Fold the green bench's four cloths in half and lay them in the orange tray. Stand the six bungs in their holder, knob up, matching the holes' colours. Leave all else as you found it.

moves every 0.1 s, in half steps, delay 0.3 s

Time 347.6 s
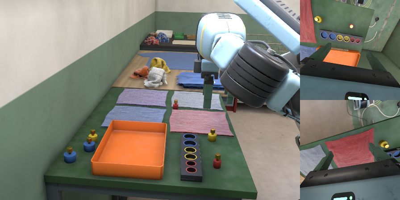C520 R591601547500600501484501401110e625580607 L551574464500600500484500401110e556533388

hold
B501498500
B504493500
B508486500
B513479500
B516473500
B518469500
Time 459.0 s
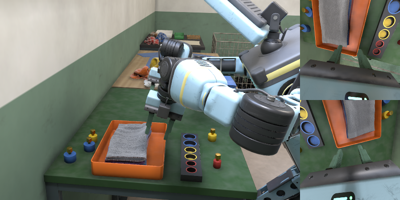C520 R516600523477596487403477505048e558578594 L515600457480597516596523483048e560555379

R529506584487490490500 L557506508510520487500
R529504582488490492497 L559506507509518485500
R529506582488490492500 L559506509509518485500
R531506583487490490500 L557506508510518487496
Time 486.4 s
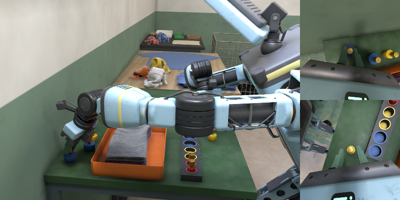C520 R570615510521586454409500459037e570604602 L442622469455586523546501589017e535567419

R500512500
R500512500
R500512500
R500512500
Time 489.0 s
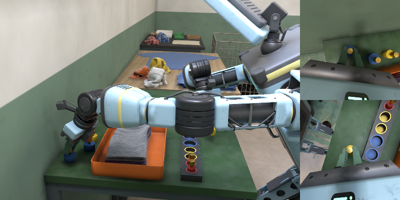C520 R567613505521586454409500459017e567602597 L442622469455586523546501589017e535567419

R464496442
R463496440
R463496440
R464498442
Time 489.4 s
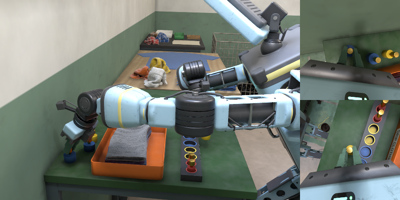C520 R559612493521587454409501459017e561600585 L442622469455586523546501589017e535567419

R463500445
R466506451
R470510460
R479512471
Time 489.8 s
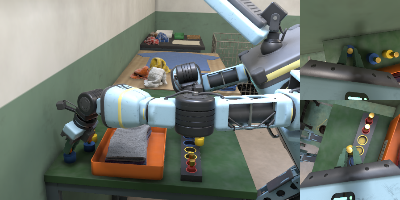C520 R551612480521586454409501459017e557596572 L442622469455586523546501589017e535567419

R484510480
R491506489
hold
hold
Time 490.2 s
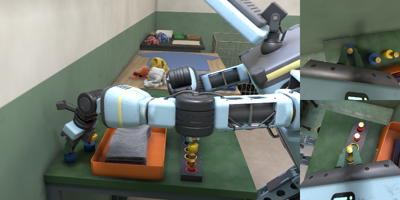C520 R545613471521586454409500459017e556595563 L442622469455586523546500589017e535567419

R501500502
hold
R498502497
R498506494
R498510494
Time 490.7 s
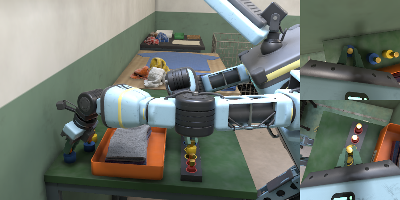C520 R544614470520586454409500459017e556595562 L442622469455586523546501589017e535567419

R499510498e500500503
R500510500e499500506
R500510500
R500512500
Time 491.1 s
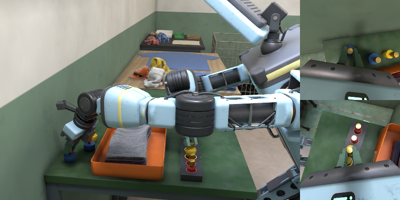C520 R543616469521586454409500459017e557595561 L442622469455586523546501589017e535567419

R500512500
R500500500
R500492500
hold
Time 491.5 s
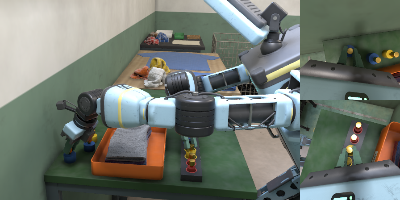C520 R543618469521586454409500459017e557595562 L442622469455586523546501589017e535567419

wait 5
R501500502
R501502502
R498506501
R498508501
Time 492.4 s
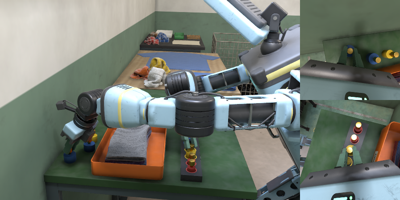C520 R543618469521586454409500459017e557595562 L442622469455586523546501589017e535567419

R500508500
R500508500
R500508500
R500508500
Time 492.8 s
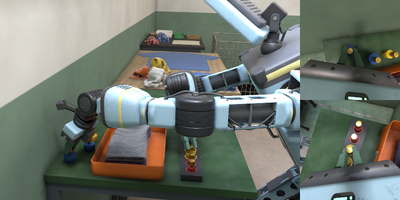C520 R543619469521586454409500459017e557596562 L442622469455586523546501589017e535567419

R500508500
R500500500
hold
hold
